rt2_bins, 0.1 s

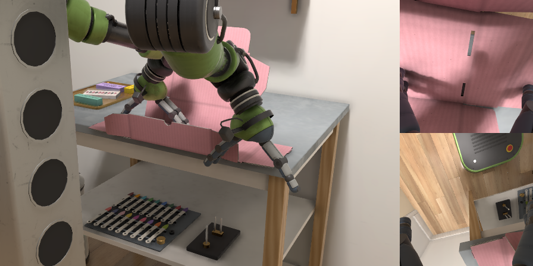R 293 -239 766, 0 -2 -100, 22 98 -3, 126, tips 0 -102 128, 12 103 129, -12 101 129. L 465 113 758, 8 0 -100, -6 100 -1, 126, tips 0 103 127, 12 -102 128, -12 -102 129. Base. Camera -512 -556 1170, 83 45 -34, 48 -88 2

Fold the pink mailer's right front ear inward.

0 128 128 128 128 128 128 0 128 128 128 128 128 128 128 128 128 128 128 128 128 128 128 0 128 128 128 128 128 128 128 128 128 128 128 128
